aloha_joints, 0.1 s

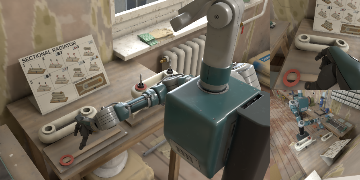R joints 57 9 -88 95 13 -75 116, 519 190 66, 13 44 -89, 96 -27 0, 46, tips 15 5 124, 15 89 125, 7 44 74, -10 40 66, -21 39 60. Torso joints 731. Base. Camera -291 550 941, 62 -52 -59, -65 -76 -1
[0.988, 0.155, -1.533, 1.650, 0.235, -1.311, 2.029, 0.48, 0.015, 0.005, 0.124, 0.015, 0.089, 0.125, 0.007, 0.044, 0.074, -0.010, 0.040, 0.066, -0.021, 0.039, 0.060, 0.731, 0.000, 0.000, 0.000]

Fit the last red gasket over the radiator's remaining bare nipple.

[0.972, 0.044, -1.561, 1.519, 0.217, -1.245, 2.019, 0.48, 0.015, 0.005, 0.124, 0.015, 0.088, 0.125, 0.007, 0.044, 0.074, -0.010, 0.040, 0.066, -0.021, 0.039, 0.059, 0.732, 0.000, 0.000, 0.000]
